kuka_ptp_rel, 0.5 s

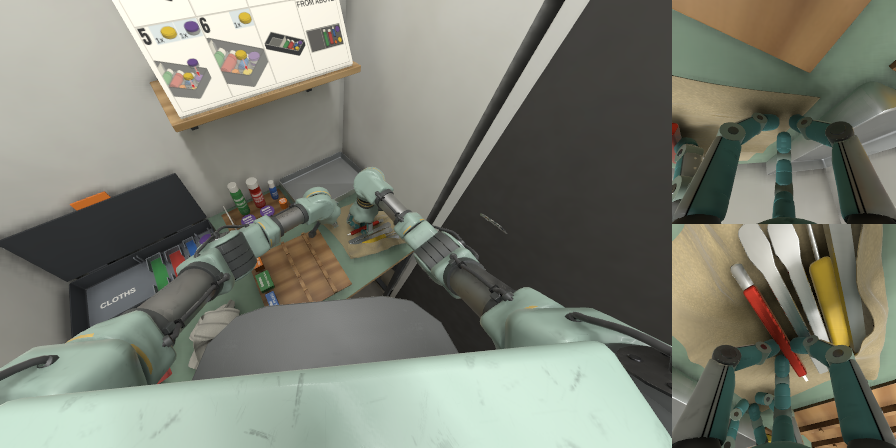R joints 42 9 -38 60 64 -108 -82, 569 -139 821, 3 2 -100, -80 60 -2, 12, tips 0 -14 145, 15 8 146, -11 4 144. L joints 50 1 -72 52 48 -61 -24, 632 -35 819, 46 -17 -87, 16 98 -11, 14, tips 0 15 146, 13 -7 147, -13 -7 147. Torso joints 509. Base. Head -5 55. Camera 98 -7 1532, 57 -5 -82, -9 -100 0

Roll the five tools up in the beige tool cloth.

R: PTP_REL {A1 -2.96, A2 3.24, A3 1.36, A4 7.31, A5 3.36, A6 -5.96, A7 5.16}
R: GRIP(0.3)
R: SET_middle({middle_x 0.2, middle_y 1.2, middle_z 0.0})
L: GRIP(18.9)
L: SET_index({index_x 0.9, index_y 0.8, index_z -0.8})
